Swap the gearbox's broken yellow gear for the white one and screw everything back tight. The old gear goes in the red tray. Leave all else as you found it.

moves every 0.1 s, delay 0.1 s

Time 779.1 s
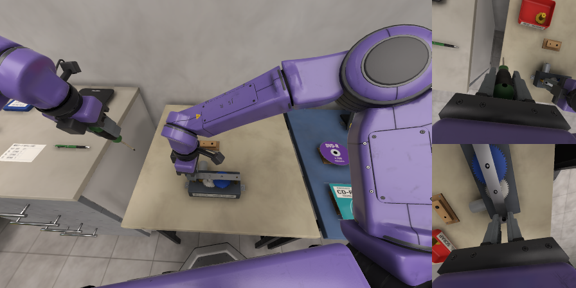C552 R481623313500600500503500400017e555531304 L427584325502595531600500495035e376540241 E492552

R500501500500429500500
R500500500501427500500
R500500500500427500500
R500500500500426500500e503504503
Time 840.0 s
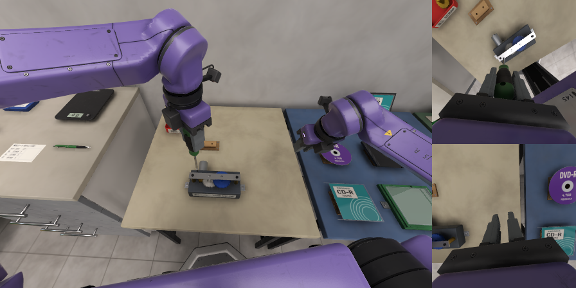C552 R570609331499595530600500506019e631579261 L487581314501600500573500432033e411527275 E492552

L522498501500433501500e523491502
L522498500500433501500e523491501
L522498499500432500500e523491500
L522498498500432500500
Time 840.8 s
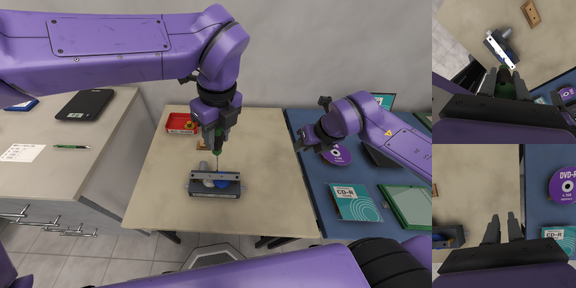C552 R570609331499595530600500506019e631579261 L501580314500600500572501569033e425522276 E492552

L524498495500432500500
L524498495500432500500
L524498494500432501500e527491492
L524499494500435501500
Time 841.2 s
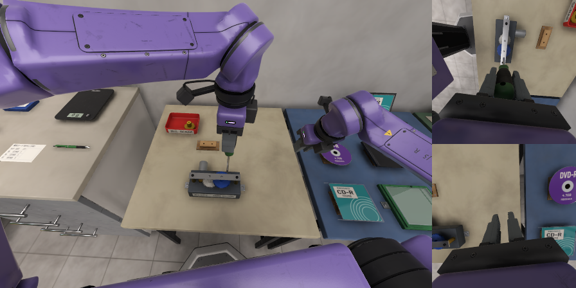C552 R570609331499595530600500506019e631579261 L509580312500600500504501600033e433520275 E492552

L521506495500445500500
L516512496501458500500
L509512498501475500500
L504507499500487500500
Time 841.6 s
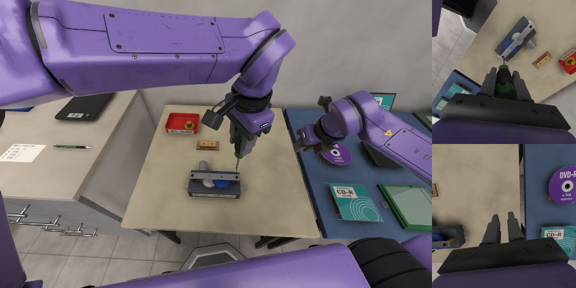C552 R570609331499595530600500506019e631579261 L515582311499600500447500585033e440518274 E492552

hold
L500500500
hold
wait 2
L500503500500498499500
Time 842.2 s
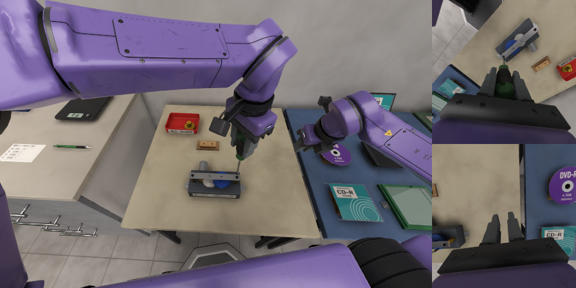C552 R570609331499595530600500506019e631579261 L516583310499600499441500581033e442518274 E492552

L501507500500496499500
L501509500
L501509500
L500508499
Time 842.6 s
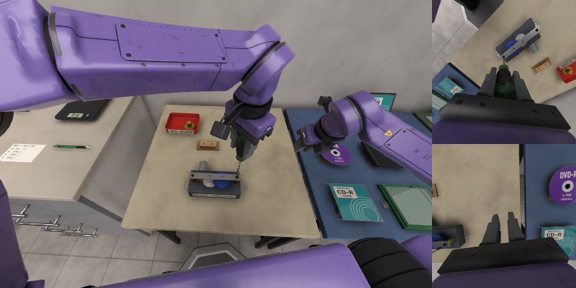C552 R570609331499595530600500506019e631579261 L516585311500600499439501579033e442519274 E492552

L500507499
L500507499
L500506500
hold
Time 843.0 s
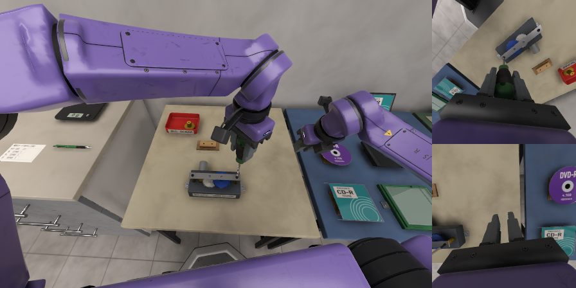C552 R570609331499595530600500506019e631579261 L516587311500600500438500579033e442519275 E492552

hold
hold
L500504501500520500500
L499504502500540500500
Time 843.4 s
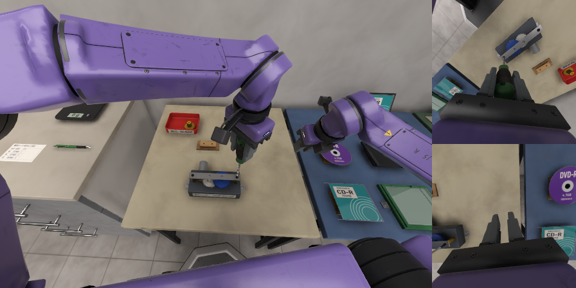C552 R570609331499595531600500506019e632579261 L516587311500600500439500579033e442519275 E492552

L499504502500557500500
L499503503499563500500
L500503503499565500500
L500503503499565500500
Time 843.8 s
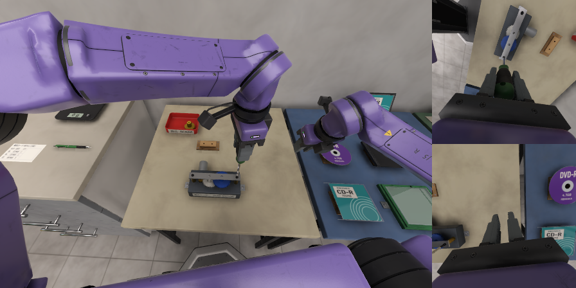C552 R570609331499595531600500506019e632579261 L516587311500600500503500600033e440522278 E492552

L501503502500565500500
L501504502500565500500
L501504502500565500500e500506506
L502503502500565500500
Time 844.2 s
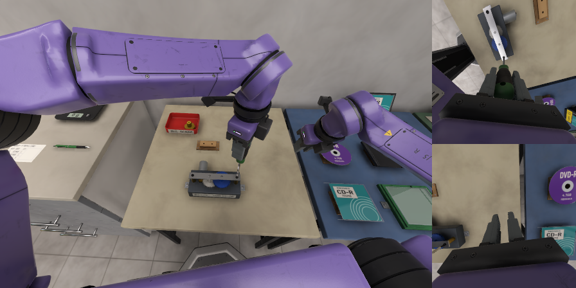C552 R570609331498595531600500506019e631579261 L517588312499600500568500573033e439525281 E492552

L502502501500565500500
L502502500500565500500
L502502500500565500500
L502502500500565500500
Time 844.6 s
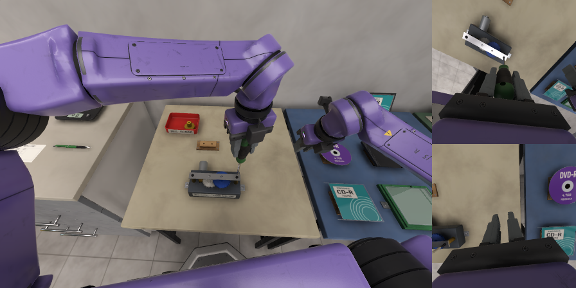C552 R570609331498595531600500506019e631579261 L517588312499600501600500510033e439526282 E492552

L502502499500565500500
L502502499499565500500
L502502499499565500500
L501502498499566500500
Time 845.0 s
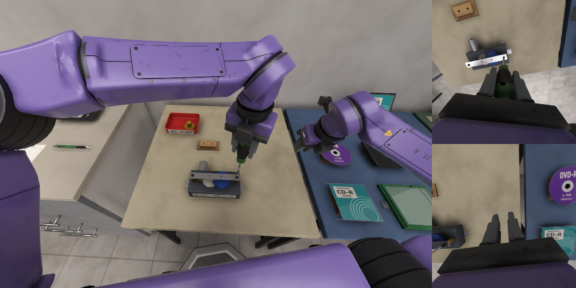C552 R570609331498595531600500506019e631579261 L518588312500600501586501449033e439528284 E492552

L501502498500565500500
L501502497500565500500e499503502
L500502498500565500500
L500502498500565500500
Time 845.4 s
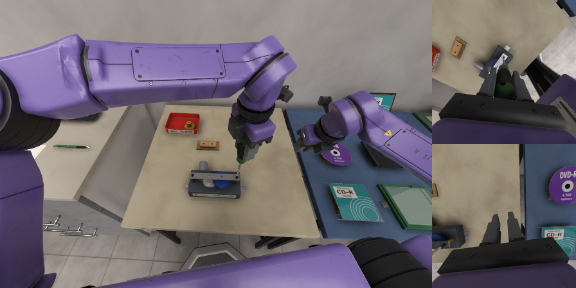C552 R570609331499595531600500506019e631579261 L519588311500600501530501405033e439529285 E492552

L499502498500566500500
L499502498500566500500
L498502498500566500500
L500500500500496500500
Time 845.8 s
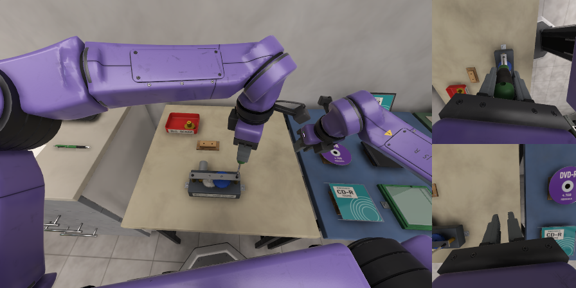C552 R570609331498595531600500506019e631579261 L518588311501600500460501408033e438530285 E492552

hold
hold
hold
hold
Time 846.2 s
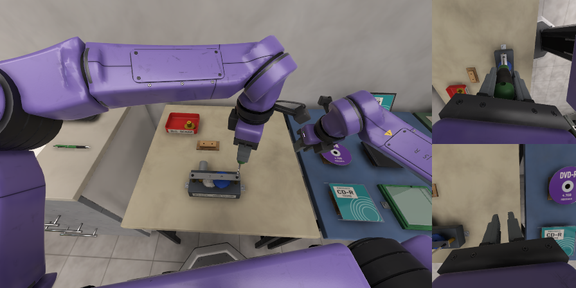C552 R570609331499595530600500506019e631579261 L518588311501600500469501405033e438530286 E492552

hold
L499500500500510500500
L499500500500522500500
L499501499500532500500
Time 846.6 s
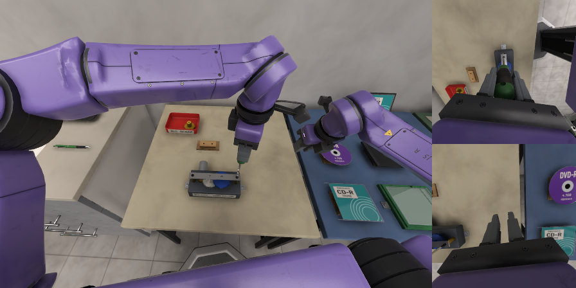C552 R570609331499595530600500506019e631579261 L518588311501600500467501406033e438530286 E492552

L499501499500535500500
L499502499500537500500
L499502499500538500500
L499502499500538500500
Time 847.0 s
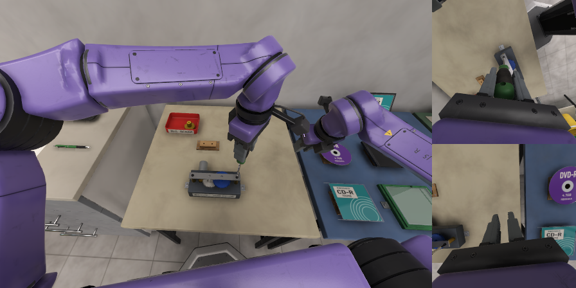C552 R570609331499595531600500506019e631579261 L518588310501600500434501425033e437531286 E492552

L499503499500536500500
L499503500500527500500
L499503500
hold
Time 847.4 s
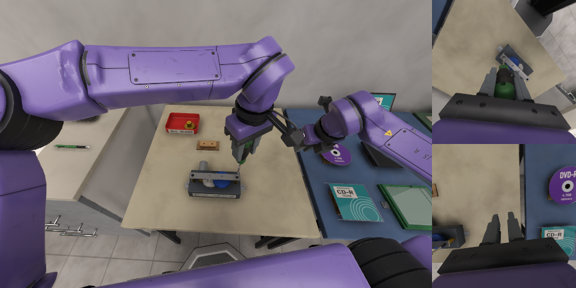C552 R570609331499595531600500506019e631579261 L518588310501600500412501452033e437532287 E492552

hold
hold
R493499504498493499532 L500503500500497500500
R485498508496485498500 L500502500500493500500
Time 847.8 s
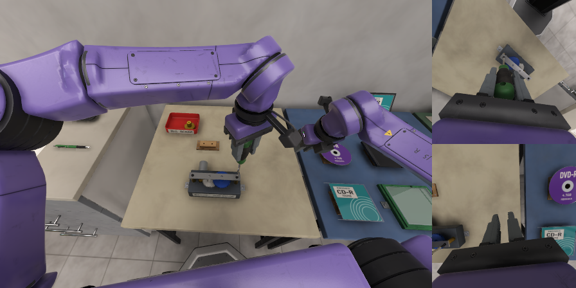C552 R569609331498595530600500507021e631578261 L518588310501600500412501453033e437532287 E492552

R476497512494477497500 L500496500500492500500
R470496515493471497500e487445528 L499489502500492499500
R467495516493468497500e482448531 L496481506503489496500
R465494516493466498500 L491477510507483491500e477491491
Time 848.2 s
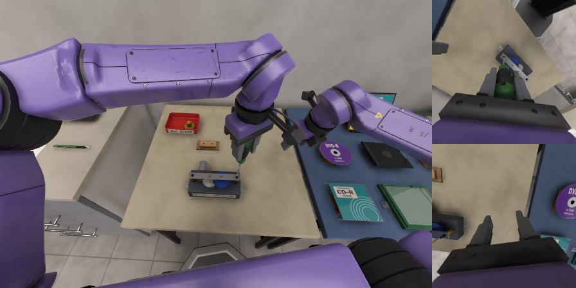C552 R561608335495597522593497535051e628561269 L518585311502600501416502445033e436531286 E492552

R465493516494466499500 L485481515511475486500e462495492
R464492516494466500500 L481488519513470481500
R464492517495466501500 L479495522513467478500
R465492517495466502500 L480499523512467476500
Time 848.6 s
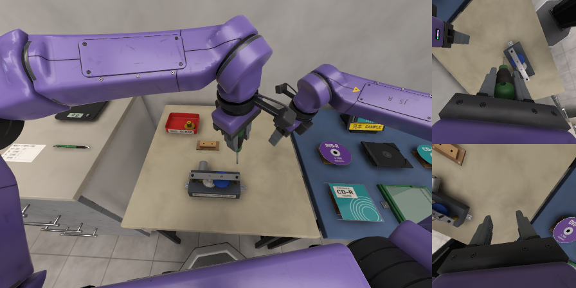C552 R552606340490599513577499564051e622551277 L513581315515598514434521427033e427530284 E492552

R466492517495466503500 L481501523510467474500
R466491516496466503500 L481503524508468472500
R466490515496466504500 L481506524506469470500
R465489516497466505500 L481508526505470468500
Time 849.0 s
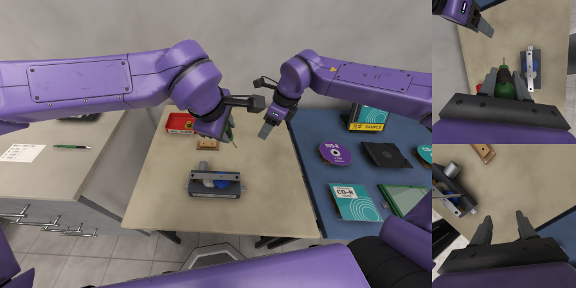C552 R539603346485599501543506590051e610543289 L506581324536586537480546413033e406537281 E492552

R466489516497466506500 L482510526504471467500
R467489516497466507500 L483511527502473465500
R467489516498466508500 L484513528501475464500
R467488516498467509500 L485515530500477463500
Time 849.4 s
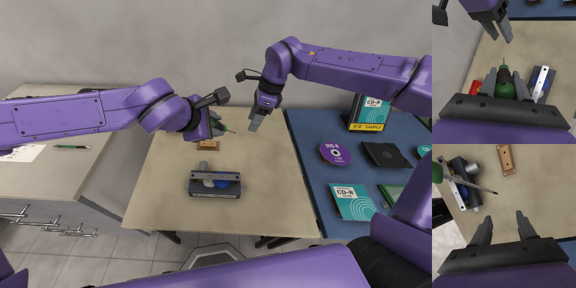C552 R530600350480598492510511599051e602541296 L501584332549570552520549415033e396545279 E492552

R466487516499467510500 L486517531499479462500
R467486516499467510500 L487518532498481460500
R467486516500467511500 L489519534497484459500
R467486517500468512500 L490520534497486460500
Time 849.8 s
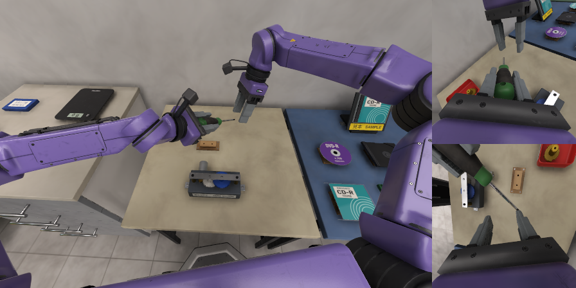C552 R518595356475595480468511594051e588542305 L496591344562543565560527425033e385567276 E492552

R467485517500468513500 L491519531497489464500
R468485517500469513500 L492516526497492471500
R472486514501473512500 L495511517498495481500
R477489511501479511500
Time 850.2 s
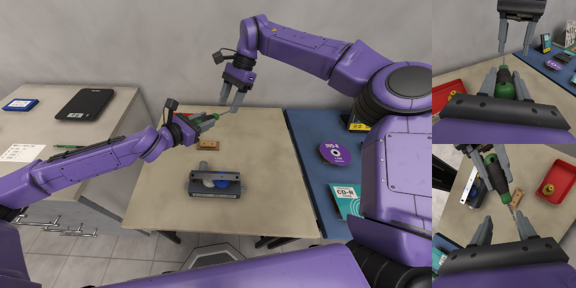C552 R508591361471591471439506579051e577544309 L494596352567524571572503431033e383583274 E492552

R486493506501487507500 L500501502500499496500
R493496503501493504500
hold
hold
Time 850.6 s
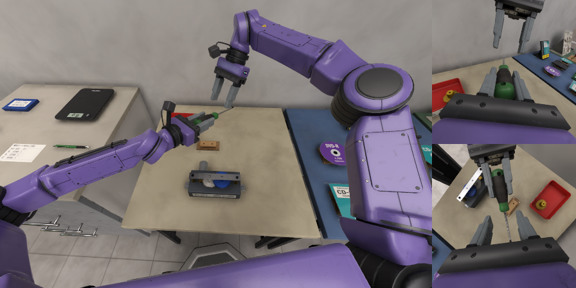C552 R503589364468589467428500569051e568546312 L494596354567520571573498432033e384589273 E492552

hold
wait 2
R498509497499500499500
R494518494
R491525491
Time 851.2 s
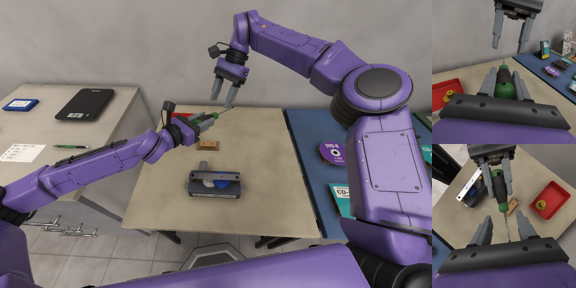C552 R503591363469589467427501569051e568547313 L494596354567520571573498432033e384589273 E492552

R490526491499500499500
R492524491
R493520492
R495514494
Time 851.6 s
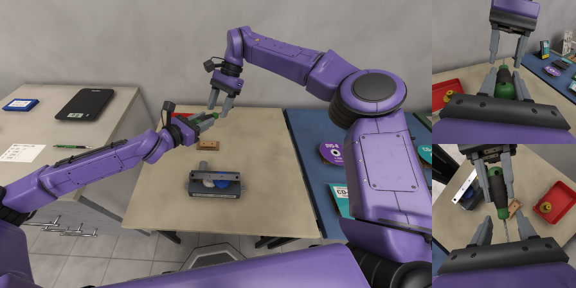C552 R500598360470589466427502569051e569549313 L494596353567520571573498432033e384589273 E492552

hold
hold
hold
hold
R500500500500500500469
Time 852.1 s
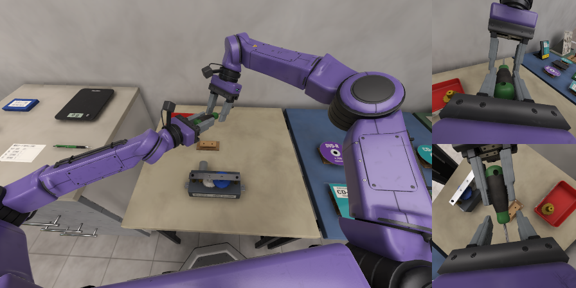C552 R499601359470589466427502569051e570550314 L494596353567520571573498432033e384589273 E492552

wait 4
R500499500500500500493
hold
hold
R500500500500500500490 L500500500500500500527
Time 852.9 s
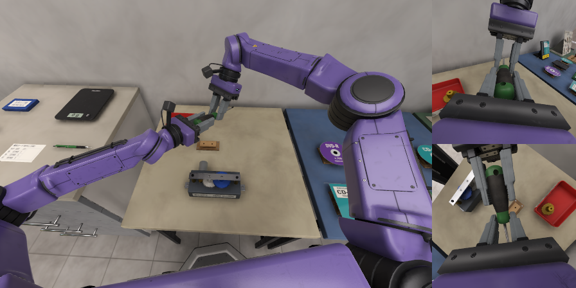C552 R499601359470589466427502569027e570550314 L494596354567520571573498432033e384589273 E492552

hold
hold
hold
L498499498
L489496488
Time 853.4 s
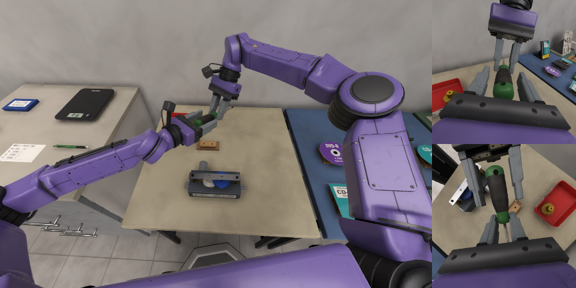C552 R499601359470589466427502569027e569550314 L494597354567520571573498432060e384589273 E492552

R501500499 L477493476
R506504498501504499500 L464490465497499501500
R509509493501508497500 L455489462493498502500
R504512478502513496500 L455490468487497504500e473468455
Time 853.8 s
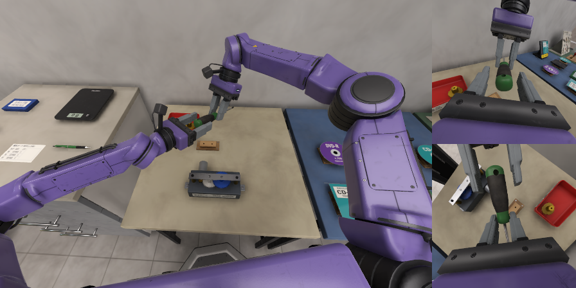C552 R499601359470589466428502569027e570550313 L488595348567521572573498432060e378586266 E492552

R494512459502516495500 L459492478483495506500e480466464
R484511445502518495500 L462494486479494508500
R479510438502520495500 L463495489478493508500
R478510436502520496500 L463495489478492508500
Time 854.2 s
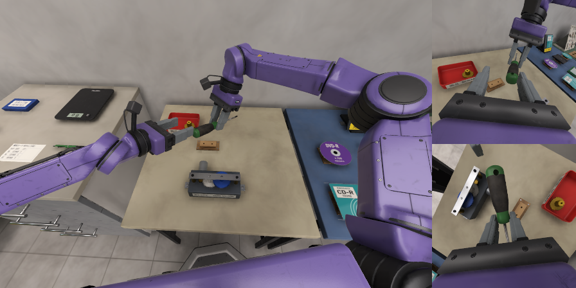C552 R499605349470591473440504580027e580548311 L474592340562536570577492437060e371575253 E492552

R478510435502521497500e514486489 L464495489478491508500
R478510435502521497500 L464495488478490509500
R478510436502521497500 L463494489479489510500
R478510436502521498500 L462494489479489510500
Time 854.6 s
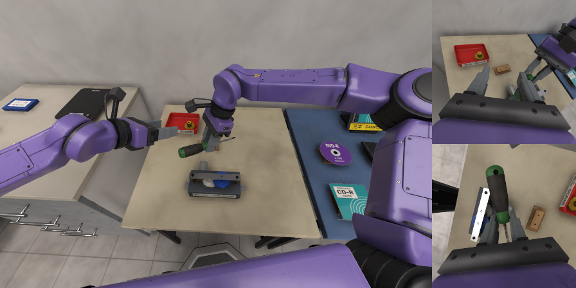C552 R491609326469594485463503593027e586543306 L460590336549560563585484449060e369568248 E492552

R478511436501521498500 L462494489480488510500
R478510436501521499500 L462494489481487510500
R478512437501520499500 L462493488482487511500
R477519442501519500500 L462493488482486511500
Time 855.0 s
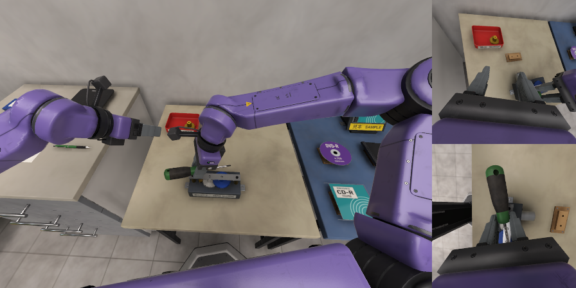C552 R483613305469595494486501599027e580537305 L448589332534577554592484465060e369564247 E492552

R476530449501516500500 L461492488482486512500
R475543463501511500500 L461493489483485512500
R475553476 L461492489484485513500e505488507
R477558488500503501500e447514510 L466493491487486512500
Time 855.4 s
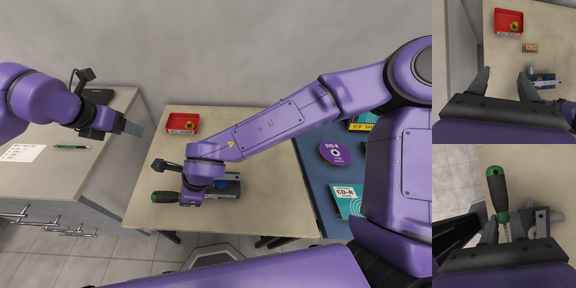C552 R476623290469595501502499600027e564534306 L436586328516590541598491482060e370559248 E492552

R479555494e453518509 L473494492489488510500
R485544499 L483496495
R490531500 L491497497
R494517501500500500500
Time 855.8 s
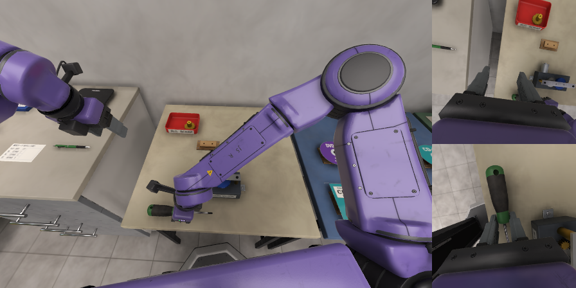C552 R469640287468595501504500600027e551539309 L428584325503595532600499494060e371557249 E492552

hold
L500500500500500501500
hold
L501500500
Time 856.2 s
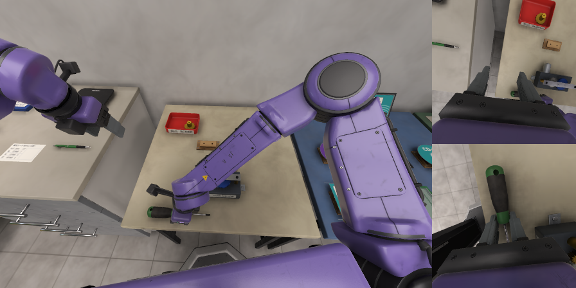C552 R468643287468595501504500600027e549540309 L427584325502595531600500495060e371557249 E492552

hold
R500500500500500500525
hold
hold
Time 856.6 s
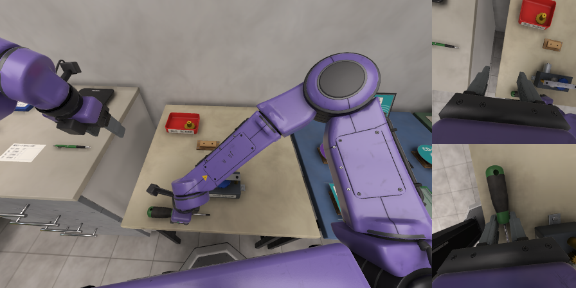C552 R468643287468595501504500600038e549540309 L427584325501595531600500495060e372557249 E492552

hold
R503493500
R507479499
R512465499
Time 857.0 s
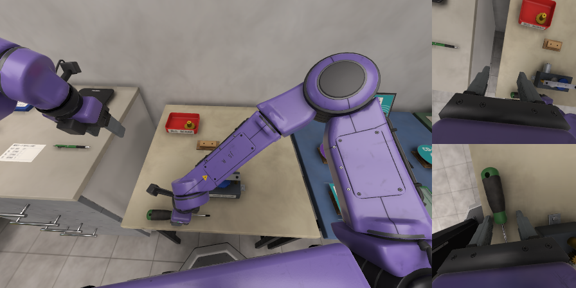C552 R468642287468595501504500600052e549540309 L427584325501595532600500495060e372557249 E492552

R516454499
R518448499
R519444499
R518447499
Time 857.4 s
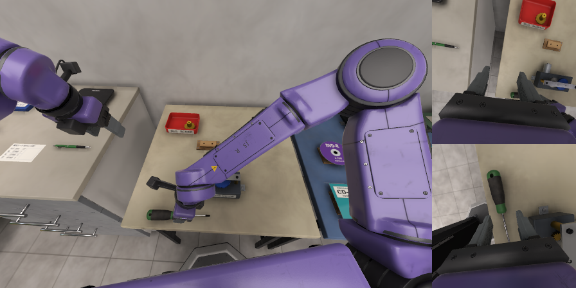C552 R473627287468595502504500600052e563533305 L427584325502595532600500495060e372557249 E492552

R516454499
R511467499e524490489
hold
R503492500
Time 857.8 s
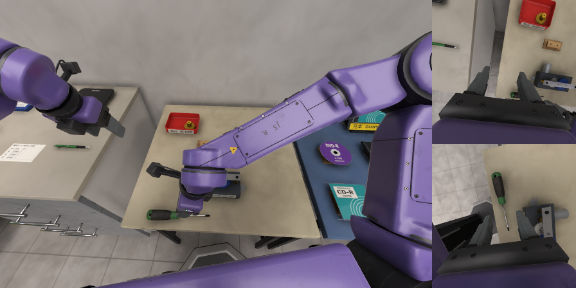C552 R478614287468595501504500600052e571530302 L427584325501595532600500495060e371557249 E492552

hold
hold
R500500500
hold
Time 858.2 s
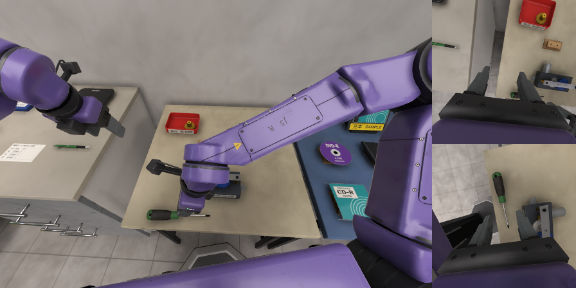C552 R479612287468595501504500600052e573529301 L427584325501595532600500495060e372557249 E492552

hold
hold
hold
hold
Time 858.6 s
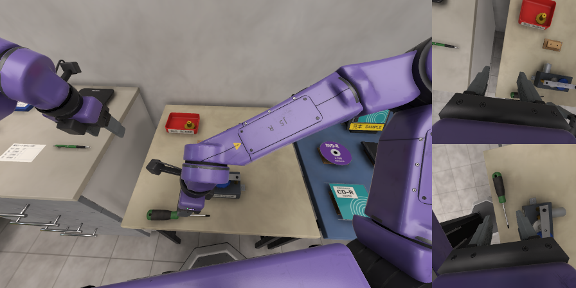C552 R479612287468595501504500600052e573529301 L427584325501595532600500495060e372557249 E492552

hold
hold
